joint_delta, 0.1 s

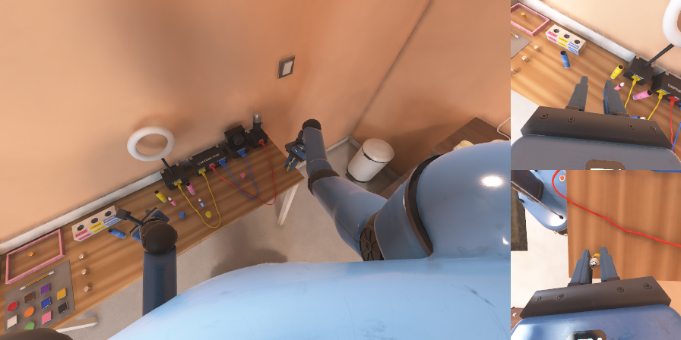R joints 22 35 48 18 -102 44, 547 -336 854, -18 40 -90, 91 41 0, 19. L joints -13 -22 137 -36 -79 -135, 414 270 1012, 61 45 -64, 60 -80 0, 31. Torso joints 745. Base. Camera 97 -21 1656, 51 -16 -85, -30 -95 0

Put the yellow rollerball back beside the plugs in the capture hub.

R505472589521460572498 B500500500
